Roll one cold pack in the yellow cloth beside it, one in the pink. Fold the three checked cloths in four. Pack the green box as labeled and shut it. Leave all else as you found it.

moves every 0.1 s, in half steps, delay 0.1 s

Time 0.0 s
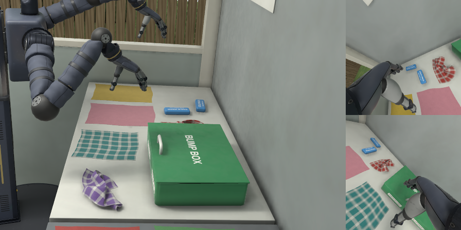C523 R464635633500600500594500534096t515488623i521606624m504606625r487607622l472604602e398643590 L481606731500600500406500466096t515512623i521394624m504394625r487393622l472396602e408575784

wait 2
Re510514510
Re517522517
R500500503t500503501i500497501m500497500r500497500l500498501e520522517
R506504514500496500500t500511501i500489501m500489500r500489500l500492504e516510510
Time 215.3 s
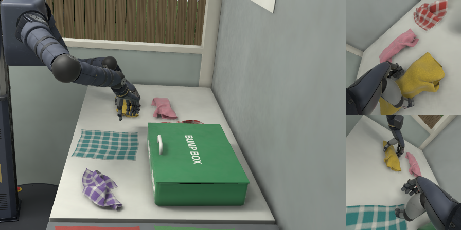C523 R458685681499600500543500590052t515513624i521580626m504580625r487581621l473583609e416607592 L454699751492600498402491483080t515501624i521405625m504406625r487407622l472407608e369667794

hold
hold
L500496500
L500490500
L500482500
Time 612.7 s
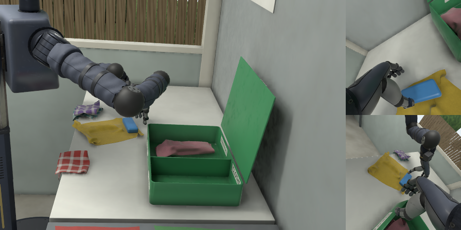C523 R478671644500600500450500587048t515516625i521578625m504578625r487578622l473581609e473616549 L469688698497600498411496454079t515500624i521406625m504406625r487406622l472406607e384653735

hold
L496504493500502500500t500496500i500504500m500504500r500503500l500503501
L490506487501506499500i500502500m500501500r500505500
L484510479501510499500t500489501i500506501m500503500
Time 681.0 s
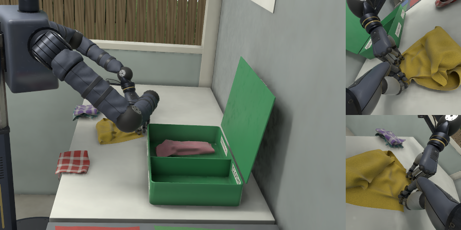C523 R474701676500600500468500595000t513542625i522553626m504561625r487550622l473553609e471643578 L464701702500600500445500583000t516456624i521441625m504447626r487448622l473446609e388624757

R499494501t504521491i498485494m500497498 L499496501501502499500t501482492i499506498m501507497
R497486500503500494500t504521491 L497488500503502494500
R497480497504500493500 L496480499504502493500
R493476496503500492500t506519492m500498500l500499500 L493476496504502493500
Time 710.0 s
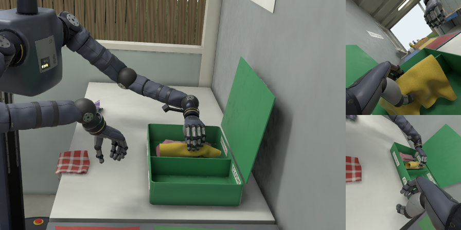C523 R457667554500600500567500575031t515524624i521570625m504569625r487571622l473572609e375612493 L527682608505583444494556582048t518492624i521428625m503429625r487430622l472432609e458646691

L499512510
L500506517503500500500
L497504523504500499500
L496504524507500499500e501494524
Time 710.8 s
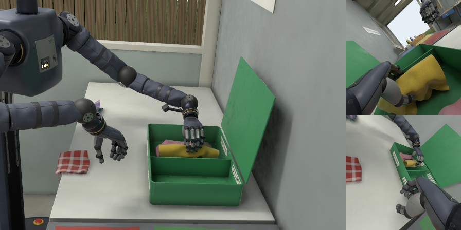C523 R457667554500600500567500575031t515524624i521570625m504569625r487571622l473572609e375612493 L526688616504587451493549587048t518492624i521428625m503429625r487430622l472432609e458645696

L497516514520502500500
L499516513521500501500
L500516511523500503500
L499516507523500503500
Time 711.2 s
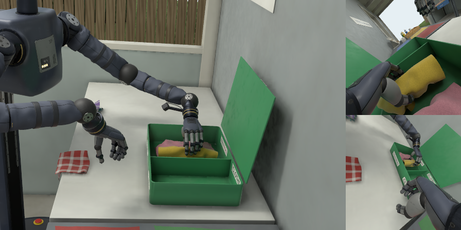C523 R457667554500600500567500575031t515524624i521570625m504569625r487571622l473572609e375612493 L526692619503594465493535593048t518492624i521428625m503429625r487430622l472432609e459643697

L500516506524500501500
L499516504523500500500
L499516504523500500500
L499514504523500503500
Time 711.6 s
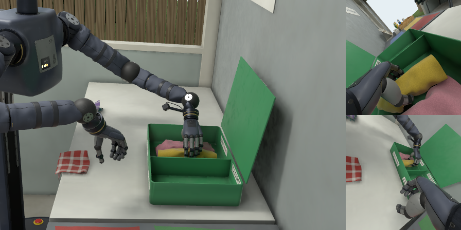C523 R457667554500600500567500575031t515524624i521570625m504569625r487571622l473572609e375612493 L526696621502598481493519598048t518492624i521428625m503429625r487430622l472432609e461640696

L500514503523500503500
L500512500518500501500
L499510499516500501500
L499510501511500500500
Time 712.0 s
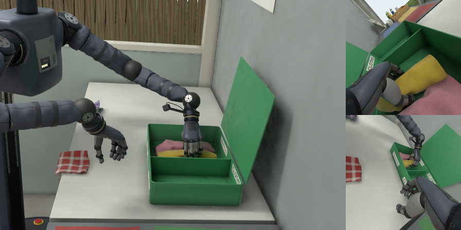C523 R457667554500600500567500575031t515524624i521570625m504569625r487571622l473572609e375612493 L526698622500600496492504600048t518492624i521428625m503429625r487431622l472432609e464637693

hold
L500508503
L500504500501500501500
hold
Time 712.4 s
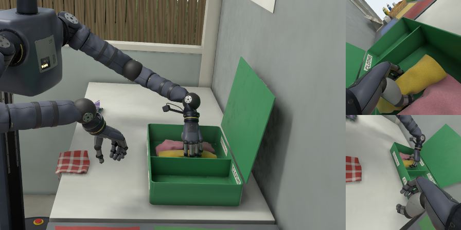C523 R457667554500600500567500575031t515524624i521570625m504569625r487571622l473572609e375612493 L526699622500600500492500600048t518492624i521428625m503429625r487431622l472432609e464636692

L500500500
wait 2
Lm501507498
Lt498481498i500506499m501501499r500497500l500496501
L500500503t497495500i500492500m501489500r500486500l500485501
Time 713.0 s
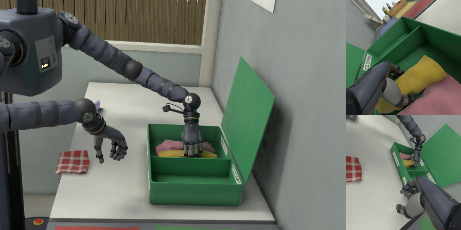C523 R457667554500600500567500575031t515524624i521570625m504569625r487571622l473572609e375612493 L526699622500600500492500600048t518492624i521428625m503429625r487431622l472432609e465636691

Lt497505500i500482500m500481500r500481500l499477499
Lt498508500i500482499m500482499r501483500l500482498
Lt499510500i500487500m500488500r500488499l501491498
L499500499t500505500i500496500m500496500r500495499l501496499
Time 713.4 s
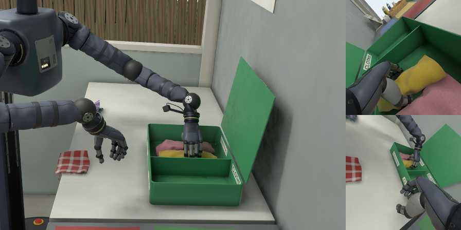C523 R457667554500600500567500575031t515524624i521570625m504569625r487571622l473572609e375612493 L526699622500600500492500600067t515494624i521412626m504412625r487412622l471411609e465636692

Lt500501500
Ll500498499
hold
L500500503
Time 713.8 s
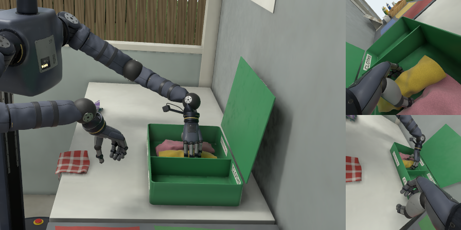C523 R457667554500600500567500575031t515524624i521570625m504569625r487571622l473572609e375612493 L526699622500600500492500600076t515499624i521408625m504408625r487407621l472407608e465636692

hold
hold
L500500503
hold
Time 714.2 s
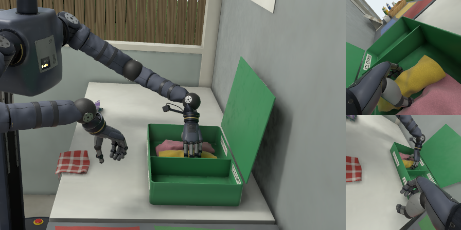C523 R457667554500600500567500575031t515524624i521570625m504569625r487571622l473572609e375612493 L526699622500600500492500600075t515498624i521408625m504408625r487407621l472407607e464636692

hold
hold
Rt500491500i500508500m500509500r500508500l500509500 L500496500
R500500500501502499500t500483500i500516500m500517500r500516500l500517500 L500490500
R499500501503504497500i500515500r501514500 L500480500
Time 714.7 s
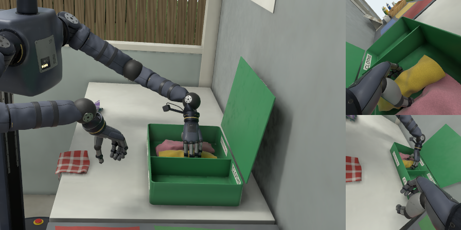C523 R457667554500600500567500574039t515520624i521574626m504574625r487575622l472577610e375612493 L526699623500600500492500600075t515498624i521408625m504408625r487407621l472407607e464636692

R497500500503506497500r500509499 L500472500
R496500499504506496500 L500464500
R496500499504508496500 L499460501e508482517
R494500500506510494500 L499452501497498500500e507480524
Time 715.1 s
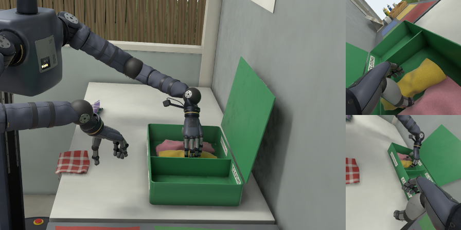C523 R457667554503600503570496572064t515507624i521586626m504586625r487587621l473589609e373611493 L526693623500600500492500600075t515498624i521408625m504408625r487407621l472407607e465635694

R492500500507512493500 L499446501494496500500
R490500499507514493500 L497440506494494500500
R487502499507516490500 L494436506494494500500
R486502497507518490500 L492442508493490499500
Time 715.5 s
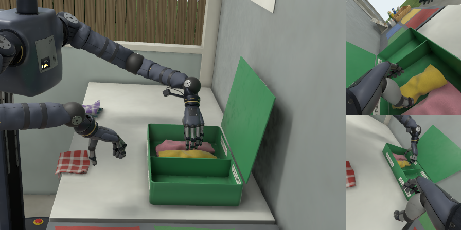C523 R455667553508599507576489564065t515507624i521586626m504586625r487587621l473589609e368610492 L525681623500600497489503599075t515498624i521408625m504408625r487407621l472407607e466631700

R484502499508518489500 L490450513489486497500
R486502500507520487500 L483458525484480496500
R486502500507522487500 L476462538480474494500
R484502501508522486500 L466466551480472494500
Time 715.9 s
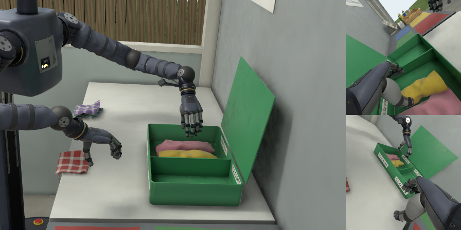C523 R453668553518598510583479552065t515507624i521586626m504586625r487587621l473589609e360608492 L523670627504599488477512597075t515498624i521408625m504408625r487407621l472407607e463630710

R483502500507522484500 L460470557480472494500
R483502500507522484500 L455476559479472493500e436486598
R484502499506522486500 L455484559479472493500
R484504499506522486500 L455492559480472492500
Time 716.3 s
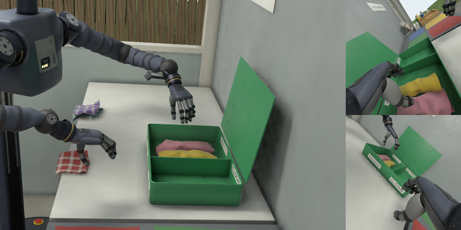C523 R450668553531594512587467536065t515507624i521586626m504586625r487587621l473589609e354606492 L514664638514596475459528587075t515498624i521408625m504408625r487407621l472407607e451629730

R486504500506522483500 L455498557482472490500
R487506501504524482500 L451504558483474489500
R487504501504524482500 L449506557484474487500
R487502501503522483500 L453506547486478489500
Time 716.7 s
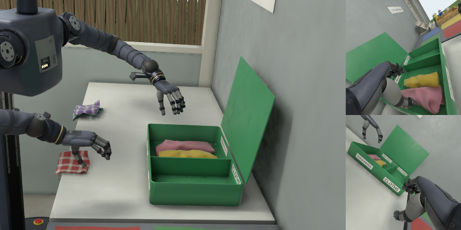C523 R447669553543590509587456520065t515507624i521586626m504586625r487587621l473589609e349607493 L505664651527590467445543572075t515498624i521408625m504408625r487407621l472407607e435624747

R490502501500518486500 L459508538487482490500
R492504500501516487500 L465508535489484492500
R490506501501516487500 L465510533487482490500
R489506503501518487500 L463510534489480489500
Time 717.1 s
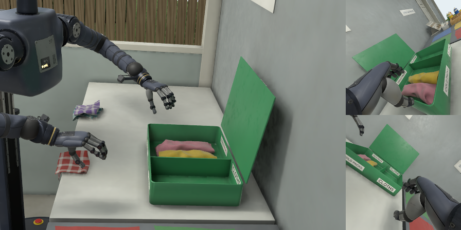C523 R445669553554584504584446508065t515507624i521586626m504586625r487587621l473589609e348611494 L497664658539584462441554560075t515498624i521408625m504408625r487407621l472407607e418625754

R487506501501520484500 L462514535489478489500
R486508503500524483500 L460516534490474487500
R483512506499528482500 L460520531490472484500
R482512510496530482500 L462524527492472483500
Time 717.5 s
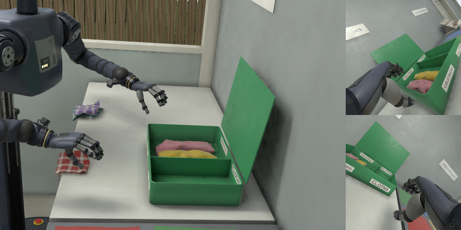C523 R443671553563578495577437494065t515507624i521586626m504586625r487587621l473589609e346619497 L489667666553576463437564544075t515498624i521408625m504408625r487407621l472407607e394640751

R482512513494528480500e492578540 L465526521493474484500
R482512516496526482500 L467528516493476487500
R484512516496524484500 L475526511493478487500
R489510511497518489500 L482520507496484490500
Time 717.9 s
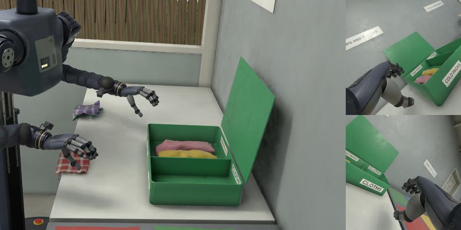C523 R439673556570568479565427482065t515507624i521586626m504586625r487587621l473589609e344635505 L482672670567568470438573528075t515498624i521408625m504408625r487407621l472407607e368653733

R493508507499512493500 L487514501497490494500
L494508500
hold
hold
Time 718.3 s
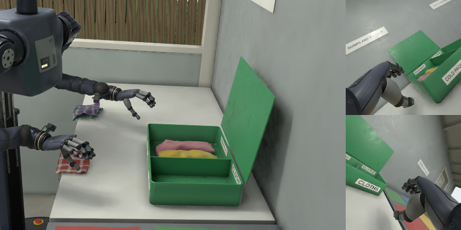C523 R437674557572564473560423478065t515507624i521586626m504586625r487587621l473589609e342643511 L480674671572564474440576523075t515498624i521408625m504408625r487407621l472407607e358657721

hold
hold
L500498500499500499500
L503498500
hold
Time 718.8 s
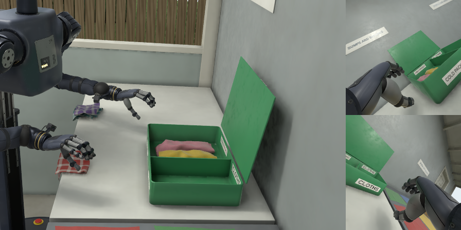C523 R438674557572564473560423478065t515507624i521586626m504586625r487587621l473589609e342643510 L480674671572564473440577522075t515498624i521408625m504408625r487407621l472407607e358657721

hold
hold
B498500502
B491500508
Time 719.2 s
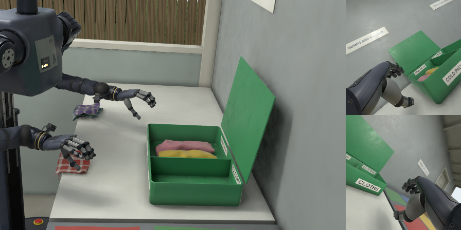C523 R438674557572564473560424478065t515507624i521586626m504586625r487587621l473589609e342643510 L480674671572564473440577522075t515498624i521408625m504408625r487407621l472407607e358657721

B479500519
L494498503 B467499532
R493496504 B456498543
B447498550
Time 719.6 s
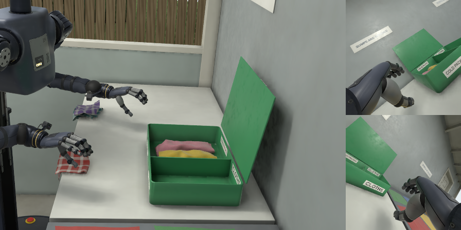C523 R433674564573565478562424482065t515507624i521586626m504586625r487587621l473589609e341642512 L468674681573564478438577518075t515498624i521408625m504408625r487407621l472407607e346657722

L496498501 B440497554
B436497560
B434496561
B435496560
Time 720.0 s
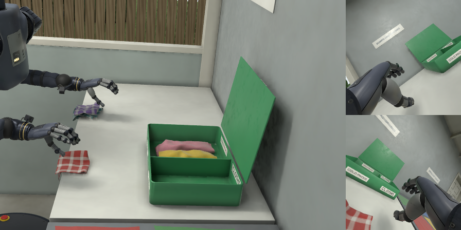C523 R418674582576564491564424492065t515507624i521586626m504586625r487587621l473589609e337643514 L432674703576564490436577508075t515498624i521408625m504408625r487407621l472407607e308657723

R500500500 L500500500 B439497556
B445497550
B453498543
B463499534
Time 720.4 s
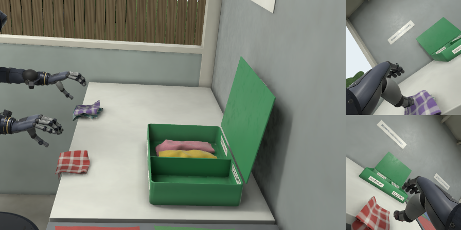C523 R400674597577564503564423503065t515507624i521586626m504586625r487587621l473589609e331643517 L395673718577564503436577497075t515498624i521408625m504408625r487407621l472407607e267657718

B475499522
R504502499 L507502499 B487499512
R504502499
L507502499
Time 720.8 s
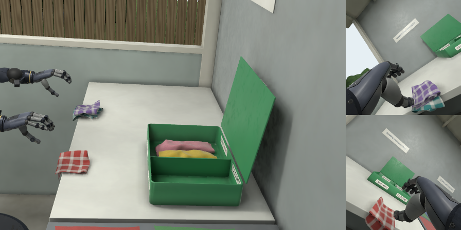C523 R393674600576564508564423507065t515507624i521586626m504586625r487587621l473589609e329643517 L381673722577564508437577494075t515498624i521408625m504408625r487407621l472407607e250657713

hold
hold
hold
hold
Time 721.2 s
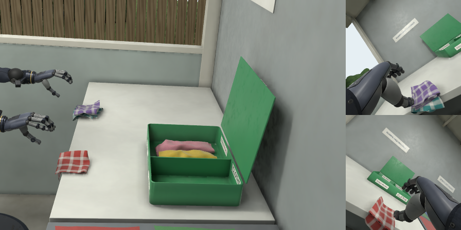C523 R393674600576564507564423506065t515507624i521586626m504586625r487587621l473589609e328643517 L382674722576564507436577494075t515498624i521408625m504408625r487407621l472407607e250657713

hold
hold
hold
hold
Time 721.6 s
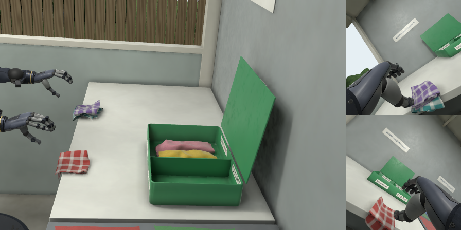C523 R394674600576564508564424507065t515507624i521586626m504586625r487587621l473589609e328643517 L382674722576564507436577494075t515498624i521408625m504408625r487407621l472407607e250657713

R497510500500500497500 L497510500500500497500 B500500500
R497522500501500496500 L497522500501500496500
R494534500501500493500 L497536500501500493500
R494544500501500490500 L494544500500500492500
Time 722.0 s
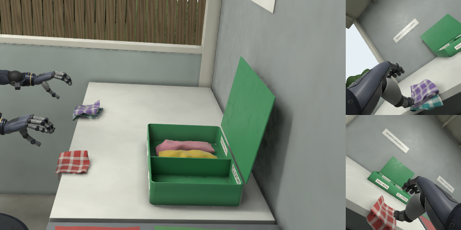C523 R393677600578563508562422506065t515507624i521586626m504586625r487587621l473589609e328643518 L381677722578562508438578494075t515498624i521408625m504408625r487407621l472407607e250658711

R494552500500502489500 L494552500501500490500
R496554499500502489500 L494554500500500489500
R497554500501500490500 L497554500500502489500
R500552500501500490500 L500552500501502490500
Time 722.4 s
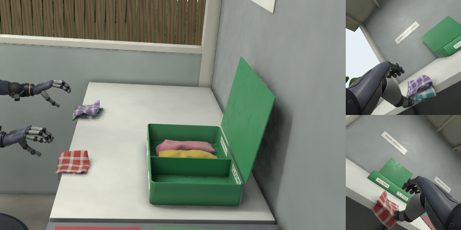C523 R392687600583556507556417505065t515507624i521586626m504586625r487587621l473589609e325649521 L380687722583556508444583494075t515498624i521408625m504408625r487407621l472407607e252660704

R500550500500500492500 L501552499501500493500
R500548500500500492500 L501550501501500493500
R503546500501500493500 L501546501500500492500
R503540500501500493500 L503540500500500492500
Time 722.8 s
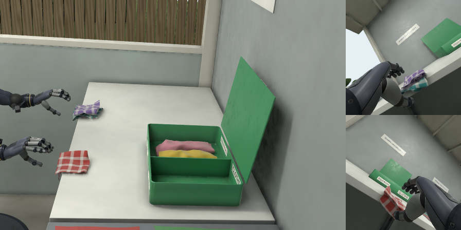C523 R392698600586550508550413505065t515507624i521586626m504586625r487587621l473589609e324654526 L381698722586550508450586496075t515498624i521408625m504408625r487407621l472407607e257664700

R503530500 L503530500
R503522500500500497500 L503520500500500497500
L501510501
hold
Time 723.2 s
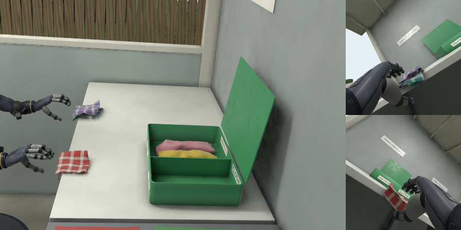C523 R393704600588547508547412504065t515507624i521586626m504586625r487587621l473589609e324657530 L381704722588547508453588496075t515498624i521408625m504408625r487407621l472407607e261666699

R500500500 L500500500
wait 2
R500502500501500496500 L503500500501500496500
R501504499501500490500 L504500499500500492500
R504506499501500484500 L508502500501500487500
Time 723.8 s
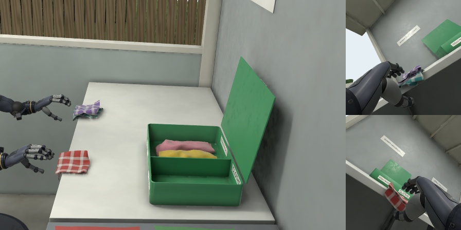C523 R393704600588546508546411504065t515507624i521586626m504586625r487587621l473589609e324658531 L382704722589546508454589496075t515498624i521408625m504408625r487407621l472407607e262667699

R507510501500500480500 L511502500501500482500
R510512501501500476500 L516504499501500479500
R511510500503500475500 L517504497501500476500e540516511
R514510500503500475500 L518502499501500476500e542514523
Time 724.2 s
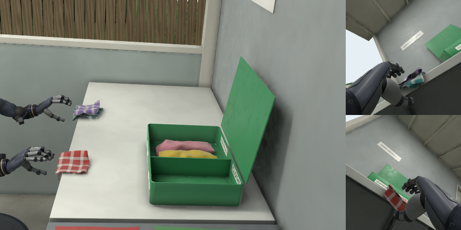C523 R395705600594533509533406503065t515507624i521586626m504586625r487587621l473589609e325662536 L384704721593534509466594497075t515498624i521408625m504408625r487407621l472407607e268670698

R514508500503500475500 L518502501503500477500e544514524
R516506501503500477500 L521502501503500480500e547514516
R518504501501500482500 L523502503503500483500
R525502503500500486500 L528500503501500487500
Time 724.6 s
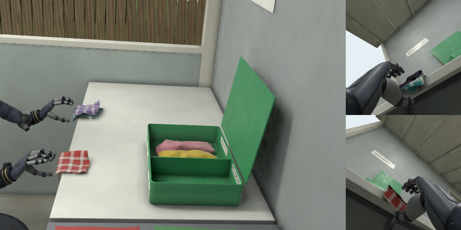C523 R398706600598515510515401501065t515507624i521586626m504586625r487587621l473589609e328666544 L388704721598518509482598498075t515498624i521408625m504408625r487407621l472407607e277673702

R530502501501502490500 L531500503500500492500
R531502503501502493500 L531498503500500494500
R525500503500500494500 L527498501
R517500503 L517496500500500497500
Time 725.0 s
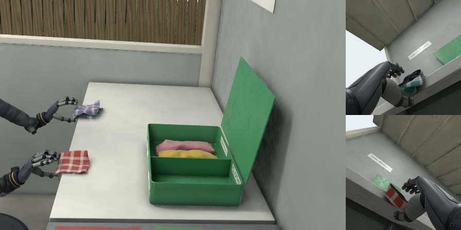C523 R404706601599506509506400500065t515507624i521586626m504586625r487587621l473589609e332669550 L394703722599510509490599499075t515498624i521408625m504408625r487407621l472407607e286675703

R508498500500500497500 L508494500
R503494500 L503492500
R500488500 L500490500
R499488499 L499492501
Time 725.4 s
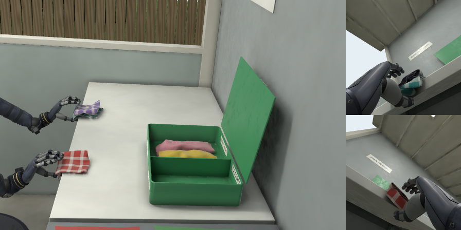C523 R406706601600504509504400500065t515507624i521586626m504586625r487587621l473589609e333669551 L397702722599509509491600499075t515498624i521408625m504408625r487407621l472407607e288675703

R499492499 L499494501
L500496500
hold
hold
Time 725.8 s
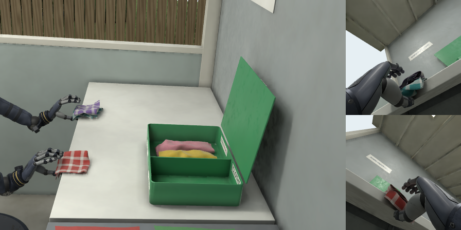C523 R406704601600504509504400500065t515507624i521586626m504586625r487587621l473589609e333668549 L397701722599509509491600499075t515498624i521408625m504408625r487407621l472407607e287675703

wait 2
R499498501 L499498499
R497496500 L497496500
R493494499 L494492500
R490490499 L492490500e487496510
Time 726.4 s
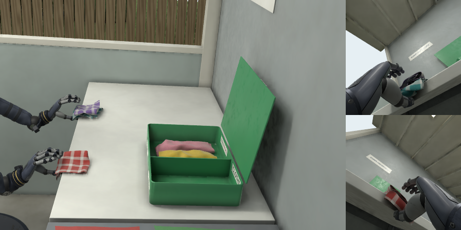C523 R406704601600504509504400501065t515507624i521586626m504586625r487587621l473589609e333668549 L397700722599509509491600499075t515498624i521408625m504408625r487407621l472407607e287675703

R489488500 L490490499e483494514
R490488499 L492490500e483496514
R490488499 L493488501e484496513
R490484499500500503500 L493486499e484494513
